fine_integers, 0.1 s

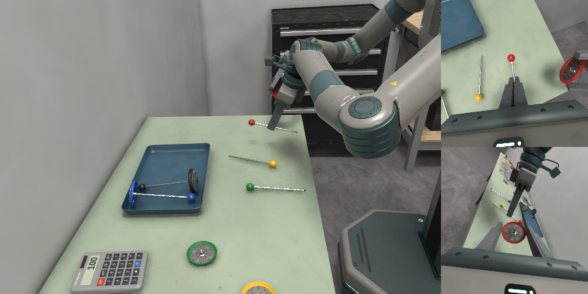R 552 16 125, 33 88 -34, 81 -9 57, 66. L 573 148 75, 35 -17 -92, -18 -98 12, 4. Camera 508 1147 609, 20 -83 -52, -98 -19 -7
55160,1604,12497,-13950,-18804,-15848,6617,57315,14813,7536,29325,-2323,5508,367

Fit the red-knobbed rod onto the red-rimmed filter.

55205,2007,12394,-13927,-18811,-15836,5626,55685,12675,9818,26353,-6226,6772,0
